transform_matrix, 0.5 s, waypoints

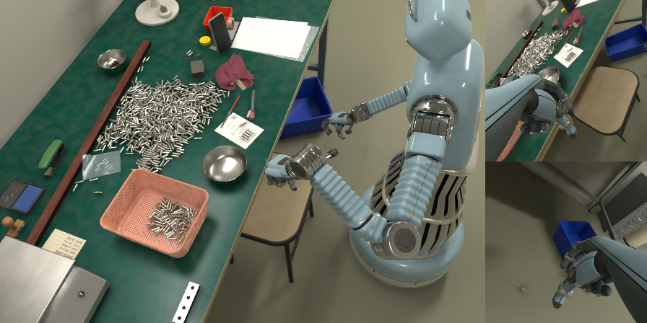R 399 -287 357, -24 10 -97, 88 -39 -26, 59, tips 16 52 128, 26 127 128, 7 127 128, -10 63 72, -21 61 63. L 431 360 893, -27 15 -95, -82 47 31, 34, tips 16 -64 127, 26 -115 127, 7 -114 127, -9 -63 72, -20 -61 62. Camera 213 1018 1996, 28 -51 -81, -93 -35 -10
right matrix: 0.401 0.884 -0.240 0.399 0.916 -0.388 0.103 -0.287 -0.002 -0.261 -0.965 0.357; gripper: 0.059; thumb: 0.016 0.052 0.128; index: 0.026 0.127 0.128; middle: 0.007 0.127 0.128; ring: -0.010 0.063 0.072; little: -0.021 0.061 0.063
left matrix: -0.498 -0.824 -0.270 0.431 -0.867 0.474 0.153 0.360 0.002 0.310 -0.951 0.893; gripper: 0.034; thumb: 0.016 -0.064 0.127; index: 0.026 -0.115 0.127; middle: 0.007 -0.114 0.127; ring: -0.009 -0.063 0.072; little: -0.020 -0.061 0.062

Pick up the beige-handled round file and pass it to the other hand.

right matrix: 0.408 0.879 -0.248 0.394 0.913 -0.395 0.102 -0.286 -0.008 -0.268 -0.963 0.226; thumb: 0.016 0.051 0.128; ring: -0.010 0.063 0.071; little: -0.020 0.061 0.063
left matrix: -0.499 -0.821 -0.278 0.432 -0.867 0.476 0.148 0.359 0.010 0.315 -0.949 0.765; gripper: 0.033; thumb: 0.016 -0.063 0.126
